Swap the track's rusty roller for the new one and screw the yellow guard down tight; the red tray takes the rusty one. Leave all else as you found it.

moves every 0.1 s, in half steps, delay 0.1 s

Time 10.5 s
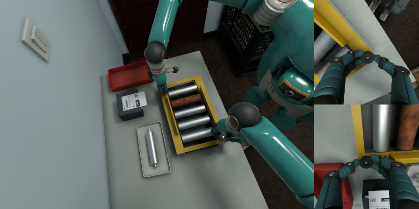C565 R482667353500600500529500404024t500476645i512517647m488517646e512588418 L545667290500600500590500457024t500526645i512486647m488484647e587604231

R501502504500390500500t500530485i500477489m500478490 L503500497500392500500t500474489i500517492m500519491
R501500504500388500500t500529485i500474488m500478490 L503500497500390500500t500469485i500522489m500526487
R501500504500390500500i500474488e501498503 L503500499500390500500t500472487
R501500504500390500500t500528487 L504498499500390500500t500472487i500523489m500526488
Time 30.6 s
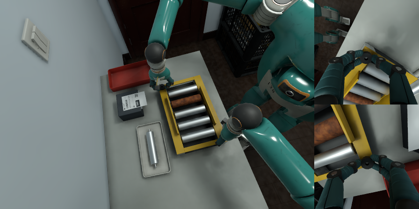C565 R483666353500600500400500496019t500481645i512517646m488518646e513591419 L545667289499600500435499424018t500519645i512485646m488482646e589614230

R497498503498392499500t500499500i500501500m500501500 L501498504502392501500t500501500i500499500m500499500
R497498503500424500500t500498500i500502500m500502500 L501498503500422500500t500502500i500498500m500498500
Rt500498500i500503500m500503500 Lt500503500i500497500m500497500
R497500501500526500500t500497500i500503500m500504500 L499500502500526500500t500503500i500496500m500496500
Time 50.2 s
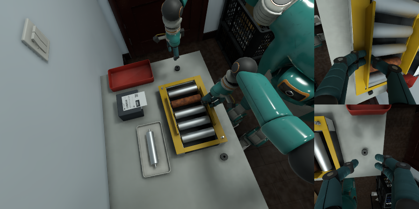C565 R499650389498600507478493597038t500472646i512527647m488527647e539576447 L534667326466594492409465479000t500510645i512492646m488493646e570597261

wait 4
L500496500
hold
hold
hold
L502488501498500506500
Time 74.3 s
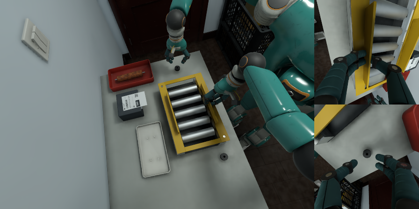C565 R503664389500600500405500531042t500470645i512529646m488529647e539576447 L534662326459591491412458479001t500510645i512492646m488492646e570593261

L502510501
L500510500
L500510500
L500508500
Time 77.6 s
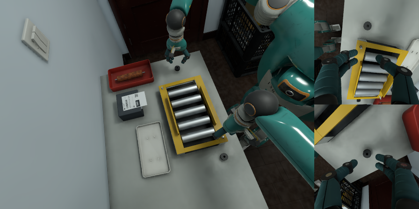C565 R503664390500600500405500531042t500470645i512529646m488529647e539576447 L543655287489599496410488458042t500530645i512471647m488471647e590591228

L514540435504492489500
L507532462503496492500
L501520484
L499512496500498500500
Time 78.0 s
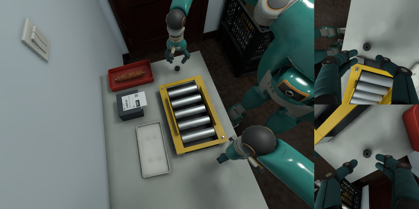C565 R503664389500600500405500531042t500470645i512529646m488529647e539576447 L547663272499600500413500451042t500530645i512471647m488471647e599595220

L500508500
hold
hold
L500500500
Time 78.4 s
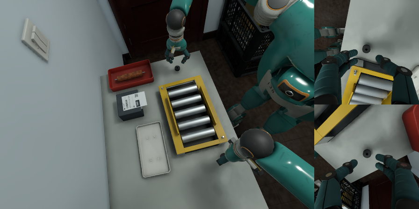C565 R503664390500600500405500531042t500470645i512529646m488529647e539576447 L547665271500600500413500450042t500530645i512471647m488471647e599596220

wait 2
R500514500 L499514502
R500530500 L499532504
R501548503 L497548503
R501556503t500503501i500496500m500495500 L497556503t500496500i500504500m500505500
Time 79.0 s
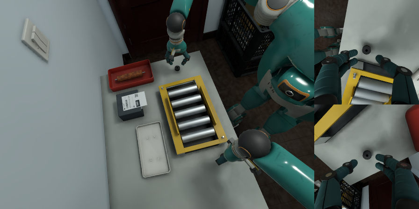C565 R503669390500600500405500531042t500470645i512529646m488529647e538577447 L547669271500600500413500450042t500530645i512471647m488471647e599598220

R502550501t500504501i500495500 L499550502i500505500
R500538500500500500500m500495500 L501540503t500496500i500505500m500505500
R500526500t500505500i500495500m500495500 L500528500t500496500i500505500m500505500
R500518500t500506500i500495500m500495500 L500518500t500496500i500505500m500505500
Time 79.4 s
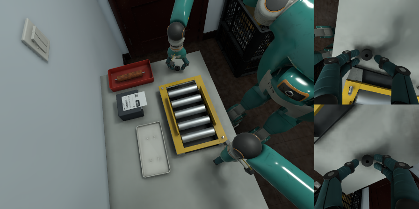C565 R503679390500600500405500531034t500473646i512524646m488524647e534581445 L547680272500600500413500450033t500526645i512476647m488476647e597604221

R500510500t500506500i500495500m500495500 L500508500t500496500i500505500m500505500
Rt500506500i500495500m500495500 Lt500496500i500505500m500505500
Rt500506500i500495500m500495500 Lt500496500i500505500m500505500
Rt500501500i500495500m500499500 Lt500498500i500502500m500505500
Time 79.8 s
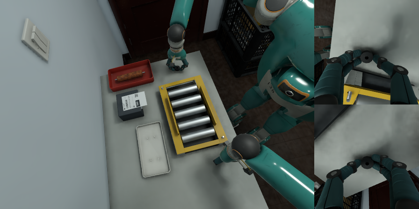C565 R503680390500600500405500531023t500479646i512519647m488520647e533582445 L546681272500600500413500450024t500522645i512481647m488481647e597606221

Rt500503499i500499500m500497499 Lt500501500i500500499m500505500
Rt500507497i500496498m500494498 Lm500506500
Rt500511495i500494497m500492497 Lt500496499i500504499m500502499
Ri500493497m500492497 Lt500491498i500506499m500503498
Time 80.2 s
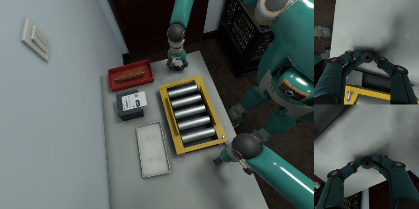C565 R503680390500600500405500531021t500480646i512518647m488519647e533582445 L547681272500600500413500450023t500523646i512481646m488486647e597606221

Rt500510497 Lt500492498m500502498
Ri500493498m500491498 Lt500494498i500504499
Lt500494498i500506498
Lt500493498m500505498
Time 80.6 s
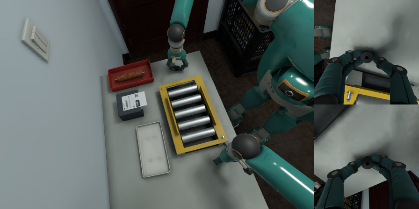C565 R503681390500600500405500531020t500481645i512518646m488519647e533582445 L546681272500600500413500450021t500521645i512481647m488485646e597606221

Li500507498
R500498500 L500498500
R500484500 L500484500
R499466497500498500500 L500464500t500492498
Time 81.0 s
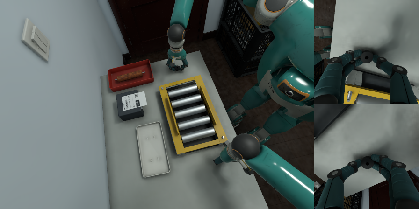C565 R503680390500600500405500531020t500481646i512518646m488519647e533582445 L547681272500600500413500450020t500521645i512482647m488485646e597606221

R491446484500482500500 L500440500i500507498
R480432466500462500500 L500428500500498500500
R468428447500440500500 L500434506500486500500t500492497i500508498e499456502
R460430431500422500500e461508466 L500448513500470500500
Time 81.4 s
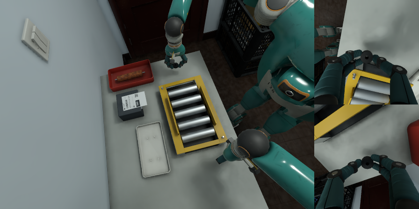C565 R500667385500600500401500511020t500481646i512518646m488519647e534580445 L546667272499600500414499448020t500521646i512482647m488485646e598599220

R458436424498414499500e452510454 L499458521500446500500t500491497
R457444422500414500500e449514446 L498464529501426498500i500508497m500505498
R455448421500416500500e447516439 L497466533500418500500i500509497m500506498
R456454419500422500500e447514431 L499470534500414500500t500491497
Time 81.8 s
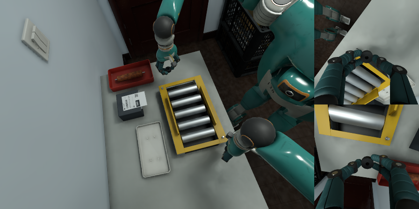C565 R491654368500600500414500450020t500481646i512518646m488519647e524582436 L546658277500600500445500416020t500521645i512482647m488485646e596593222

R461470429500442500500e458512439 L497468533500414500500
R470490445500462500500e469508449 L498472535500418500500
R481504468500482500500e481510468 L498476535500432500500
R492504487499494502500 L499478534500450500500
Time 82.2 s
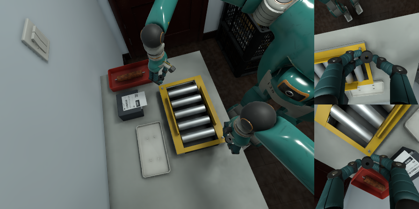C565 R483648354500600501439501421020t500481646i512518646m488519647e515585422 L546652285500600499504499400020t500521645i512482647m488485646e592589227

R499510497 L500492523500472500500
L499498515
L500502506
hold
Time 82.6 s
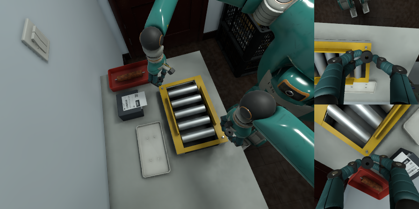C565 R482649353500600501440500420020t500481646i512518646m488519647e514586420 L546650290500600499521499402020t500521645i512482647m488485646e589586230

hold
hold
R502520501t500514495i500490497m500488496 L497520501t500486495i500513495m500509497
R504540499t500516494i500489497m500487495 L496540501t500484494i500514495m500510497
R504556499t500516493i500488496m500486494 L496556501
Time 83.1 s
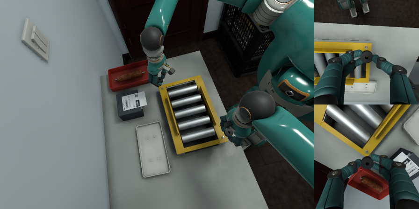C565 R483651353500600500440500420020t500481646i512518646m488519647e514586420 L545652290500600499521500402020t500521645i512482647m488485646e588587230

R502558501 L497558501i500514495
R502546501m500486495 L500546500
R500530500 L500530500
R500520500 L502520501
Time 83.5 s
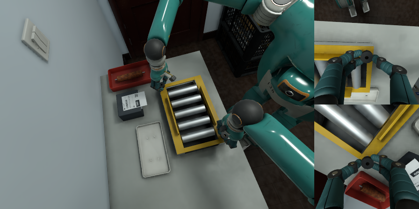C565 R483662353500600501440500420019t500482645i512518646m488518646e513591420 L545663290500600499521499402019t500520645i512482646m488486646e587594231

R500516500 L502518501
R500510500
hold
hold
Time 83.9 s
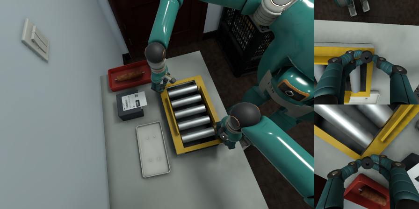C565 R483666353500600501440500420019t500482645i512517646m488518646e513592420 L545667289500600499521499402019t500520645i512482646m488486646e587596231

R500502500500544500500 L502502501500544500500
R499502502500590500500 L502502501500590500500
R497502501500606500500e499496497 L503502499501606498500
R497502501501608498500 L503502499501608498500e501494498
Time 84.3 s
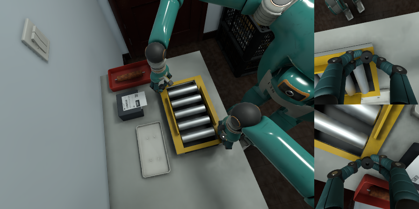C565 R483666353500600500418500443019t500482645i512517646m488518646e513592420 L545667290499600500489500401019t500520645i512482646m488486646e587596231

R497502503503610499500 L505502498498608499500
R499502504502610501500 L505502498498608499500
R499502504502608501500 L503502497498608499500
R499502504503608499500 L503502497498608499500
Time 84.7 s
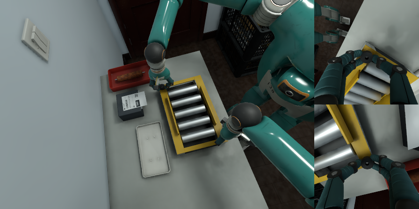C565 R483666353500600500402500520019t500481645i512516646m488518646e512592419 L545667290499600500421500439019t500520645i512482646m488486646e587596230

R501502504503610499500e501492498 L504502495498608499500
R501502504502608501500 L502502494499608497500
R501504504502608501500 L501502496499608497500
R502504505503608499500 L501502496500608500500
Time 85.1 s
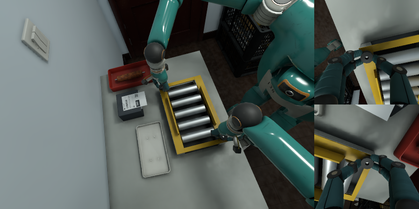C565 R482666353500600500447500585019t500481645i512516646m488518646e512591419 L545667290500600500401500515019t500520645i512482646m488486646e588596230

R502502505501608498500 L501502496500608500500
R502502505500610500500 L499502496498608499500
R503502503502610501500e500494500 L499502496498608499500
R503502503503608499500 L499502497500608500500i500515494e498496499
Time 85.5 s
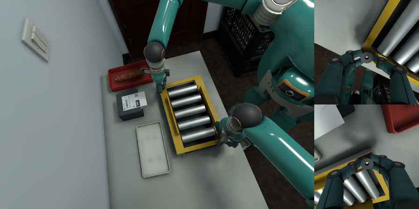C565 R482666353500600499525501597019t500481645i512516646m488517646e513591420 L546667290500600500443500582019t500520645i512482646m488486646e588596230

R503502503501608498500 L499502497500608500500
R504502501501608498500 L499502497500608500500
R504502501503608499500 L500502500501608498500
R504502501503608499500 L500502500499608497500
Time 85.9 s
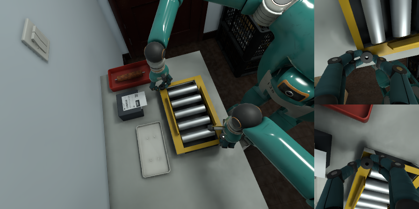C565 R482666353499600499587501549019t500481645i512516646m488517646e513590420 L546667289500600500520500598019t500520645i512482646m488486646e588596230

R504502501500608500500e501494498 L500502500500608500500
R504502501500608500500 L500502500500608500500
R503502499501608498500 L500502500500610500500
R503502499501608498500 L501502503501608498500
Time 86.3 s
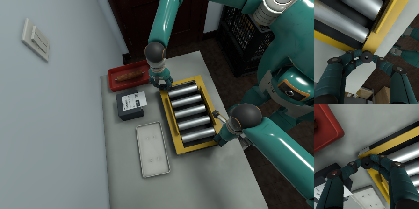C565 R482666354499600499596501470019t500481645i512516646m488517646e513589420 L545667289500600500585500553019t500520645i512482646m488486646e588596230

R503502499502608501500 L501502503499608497500
R502502501502608501500t500513496i500493498m500491497 L501502503499608497500t500488496i500512496m500507498
R500502500500608500500t500504499i500498499m500497499e499494496 L502502501501608498500t500496499i500504499m500502499e498494499
R500502500500600500500t500499500i500501500m500501500 L504502501501600498500t500501500i500499500m500499500
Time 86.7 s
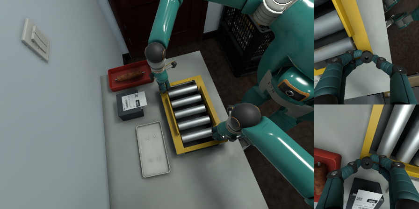C565 R483666354499600500544501410019t500481645i512516646m488518646e513590419 L545667289500600499597500475019t500520645i512482646m488485647e587596231

R500502500500562500500t500498500i500502500m500502500 L504502501500562500500t500502500i500498500m500498500
R500502500501516498500t500497500i500503500m500503500 L504502501500514500500t500504500i500497500m500497500
R500502500501460498500t500496500i500504500m500504500 L504502501500460500500t500505500i500497500m500496500
R500502500500414500500t500493500i500509501m500507500 L502500501500416500500t500506500i500493500m500489500
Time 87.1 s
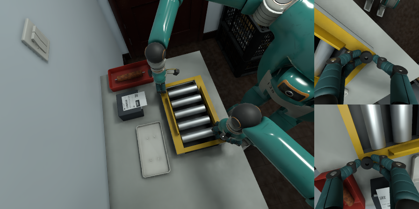C565 R483666353500600500500500400023t500478646i512518646m488520646e513589419 L545667289500600500576500435024t500522645i512479646m488483647e587596230

R500500500498396499500t500495500 L500500500500396500500t500504500i500495500m500489499
R500498500498394499500 L498500499500392500500m500492499
R497498501498394499500i500502500e502496501 L500500500500392500500m500498500e500494500
R499500502500392500500 L500500500500394500500
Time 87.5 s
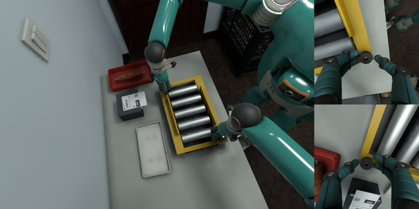C565 R483666353500600500565500424036t500473646i512526647m488526646e513590419 L546667289500600500600500500037t500528645i512474646m488472646e587596230

R500500500499392502500 L500498500499394502500
R501502498498394499500 L500500500500392500500m500501500
R500500500498394499500 L500500500500392500500m500501500
R500500500500392500500e500500500 L500500500499394502500
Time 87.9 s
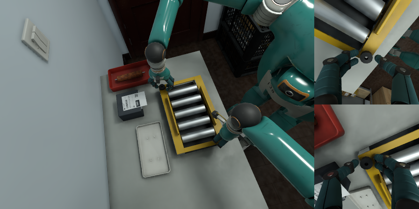C565 R483666353500600500600500495037t500472646i512526647m488527646e513590419 L545667289501600500569500572037t500528645i512474646m488473647e587596230

R500500500500392500500 L500500500499394502500
R500500500498394499500 L500500500502392501500
R500500500498394499500 L500500500502392501500e503496499
R500500500500394500500 L500500500499394502500
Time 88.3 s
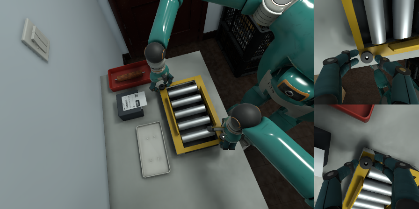C565 R483666353500600499573500569037t500472646i512526647m488527646e513591420 L546667289500600501495499600037t500528645i512474646m488473647e588597230

R500500500500394500500e499498497 L500500500499394502500
R500502500498392499500 L500502500500394500500
R500500500498392499500 L500500500500392500500
R500500500500394500500 L500498500500392500500
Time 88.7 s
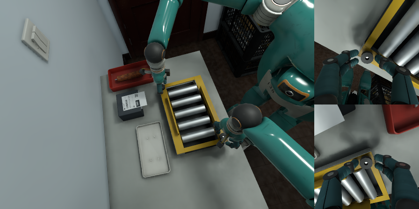C565 R483666353500600500500500600037t500472646i512526647m488527646e513591420 L546667289500600500425499566037t500528645i512474646m488473647e588596230

R500500500500394500500e501498498 L500500500500394500500e500494500
R500500500498394499500 L500500500500394500500
R500500500498392499500 L500500500499392502500
R500502500498392499500 L500502500500392500500
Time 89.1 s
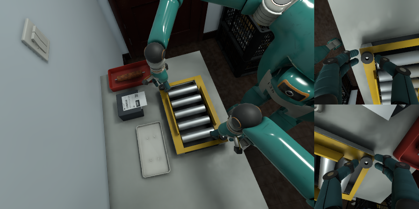C565 R483666353500600500428500570037t500472646i512526647m488527646e513591419 L545667289500600500400500491037t500528645i512474646m488473647e588595230

R500498500498394499500 L500500500500394500500
R500500500500394500500t500505500i500496500m500496500e500498500 L500500500500394500500t500496500i500504500m500504500
R500500500500392500500i500495500m500495500 L500500500499394502500t500495500i500505500m500505500
R500500500500392500500t500505500 L500500500499394502500m500505500e500494500
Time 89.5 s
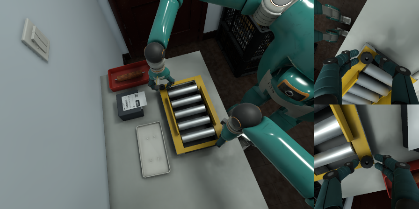C565 R483666353500600500400500496036t500473646i512526647m488526646e513592420 L546667289500600500438500421036t500527645i512474646m488474647e588596230

R500500500498394499500t500505500i500495500m500495500 L500498500500394500500t500495500i500505500m500505500
R500500500498402499500t500505500i500495500m500495500 L500498500500400500500t500495500i500505500m500505500
R500500500500438500500t500505500i500495500 L500502500500438500500t500495500i500505500m500505500
Rt500501500i500495500m500495500 L500500500502478501500t500501500i500505500m500505500
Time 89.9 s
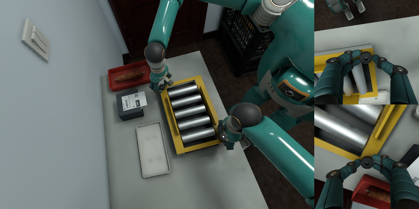C565 R483666353500600500432500427024t500479646i512520647m488520646e513592420 L546667289500600499512499401024t500521645i512480646m488480647e587596230

R500500500500496500500t500504498i500498499m500498499 Lt500497499i500502499m500502499
Rt500510496i500494498m500494498 L500502500500500500500t500490497i500506498m500506498
Rt500516493i500489496m500490496 Lt500484494i500510496m500510496
Rt500517493i500488495m500489496 Lt500483494i500512496m500512496
